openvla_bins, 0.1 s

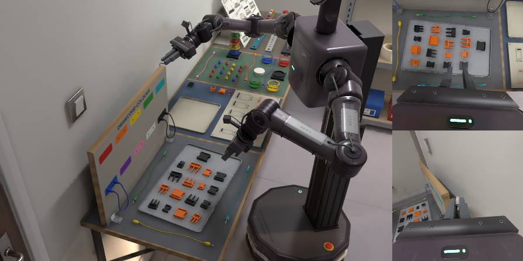R -125 -285 1866, -74 61 -29, -63 -48 61, 10. L 113 88 1679, -45 55 71, 42 -57 71, 24. Base. Camera 1276, 0 -78 -63

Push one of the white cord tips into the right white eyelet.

138 131 123 128 137 135 0 128 128 128 128 128 128 56 128 128 128
